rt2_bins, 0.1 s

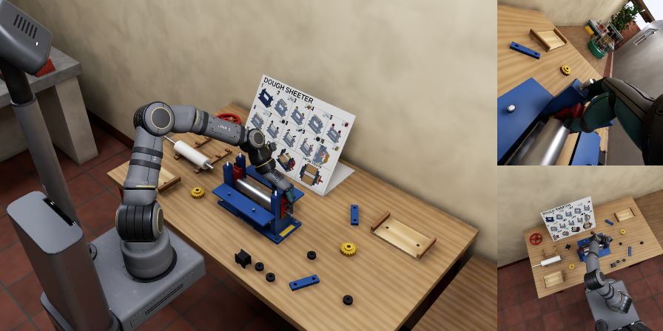R 491 -106 932, 4 -2 -100, -1 -100 2, 39, tips 12 13 105, 17 65 105, 4 64 105. Base. Camera -374 -853 2015, 54 55 -64, 70 -71 -3

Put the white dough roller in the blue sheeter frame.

0 128 128 131 128 128 128 130 128 128 128 128 128 128 128 128 128 128 128 128
